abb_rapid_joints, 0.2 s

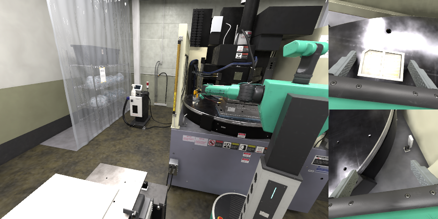R joints 19 44 -21 133 -148 81 38, 549 -249 1110, 70 17 -69, 16 -98 -8, 110. L joints 75 54 -86 50 -130 88 107, 639 739 1044, -19 61 -77, 96 29 0, 108. Torso joints 784. Base. Camera -1020 323 1544, 83 43 -35, 47 -88 5
T_ROB_R: MoveAbsJ [18.5,44.5,-20.7,133.5,-147.6,81.4,38.0], vmax, fine, tool0;
T_ROB_R: g_MoveTo 110.0;
T_ROB_L: MoveAbsJ [75.5,54.0,-86.3,49.5,-129.9,88.5,106.9], vmax, fine, tool0;
T_ROB_L: g_MoveTo 108.1;
Set_torso [783.9];
Set_base [0.0,0.0,0.0];

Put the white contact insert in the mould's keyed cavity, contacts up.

T_ROB_L: MoveAbsJ [75.5,54.0,-86.3,49.4,-129.9,88.5,106.8], vmax, fine, tool0;
T_ROB_L: g_MoveTo 68.1;
Set_base [0.2,-0.2,0.0];
